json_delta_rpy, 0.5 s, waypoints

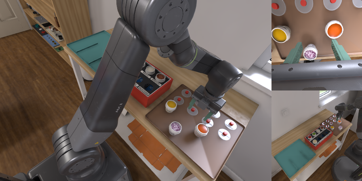R 529 -185 139, 0 0 -100, 0 -100 0, 68. Base. Camera 58 -218 689, 48 42 -77, 72 -69 7

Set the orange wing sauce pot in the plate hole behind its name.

{"arm": {"position": {"x": 1.8, "y": -60.6, "z": -28.5}, "rotation": {"roll": 0.2, "pitch": -0.1, "yaw": 0.2}}, "base": {"forward": 0.0, "left": -0.6, "turn_left": 0.0}}
